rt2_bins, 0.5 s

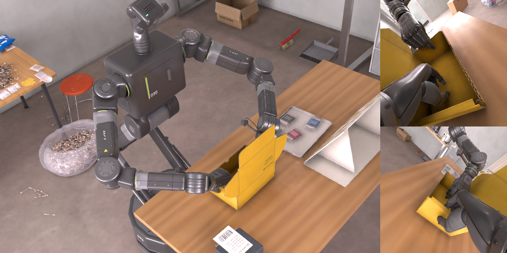R 491 -103 60, 0 18 -98, -10 98 18, 0, tips 17 35 123, 17 54 123, 6 45 60, -10 43 56, -22 42 51. L 503 52 18, 0 -2 -100, -9 100 -2, 9, tips 14 -31 124, 15 -66 125, 6 -44 74, -10 -40 66, -21 -39 60. Base. Camera 1311 -855 1381, -59 46 -66, 69 71 -11

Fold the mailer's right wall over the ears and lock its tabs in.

0 128 131 125 133 129 129 253 127 126 129 128 129 129 128 128 128 128 128 128 128 128 128 128 128 128 128 128 128 207 128 128 128 129 131 128 128 128 128 128 128 128 128 128 128 128 128 128
